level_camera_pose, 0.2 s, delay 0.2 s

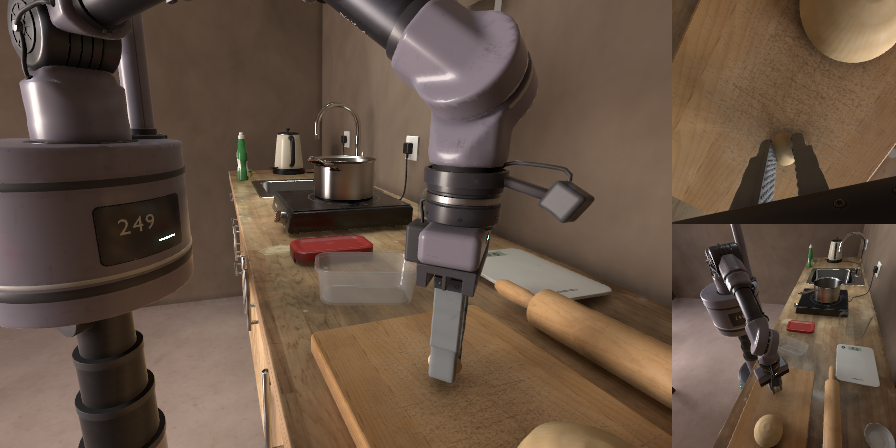R 113 225 318, 0 100 0, -45 0 -89, 20. Camera 1181, 0 26 96, 100 -1 0
R528556330500600500455500411020

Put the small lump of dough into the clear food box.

R524541344500600500459500409019
